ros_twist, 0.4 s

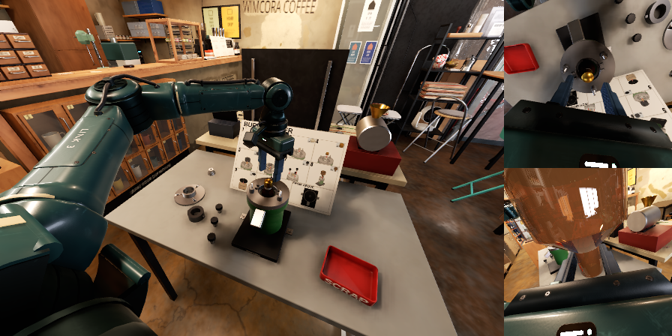R 553 -301 276, 41 91 1, 91 -41 0, 42. L 496 198 231, 0 0 -100, 42 91 0, 52. Base. Head 29 35. Camera 107 42 531, 72 39 -57, 48 -88 0

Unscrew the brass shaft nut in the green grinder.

right_twist: {linear: {x: 0.000, y: 0.000, z: 0.000}, angular: {x: 0.00, y: 0.00, z: 0.00}}
right_gripper: {position: 0.032}
left_twist: {linear: {x: -0.002, y: -0.002, z: -0.023}, angular: {x: 0.00, y: 0.00, z: 0.00}}
left_gripper: {position: 0.038}
cmd_vel: {linear: {x: 0.000, y: 0.000}, angular: {z: 0.000}}
head: {pan: 0.00, tilt: 0.00}
